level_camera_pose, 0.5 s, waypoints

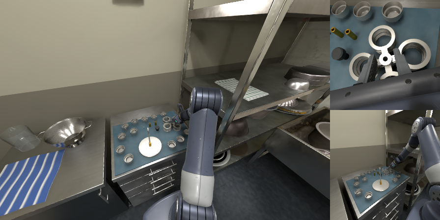R 57 607 652, -54 71 46, 65 0 76, 36. Base. Camera 671, 0 61 79, 100 0 0
R514652413446571546565500576036 B500500500

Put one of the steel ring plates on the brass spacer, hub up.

R514652413447571546565500576016
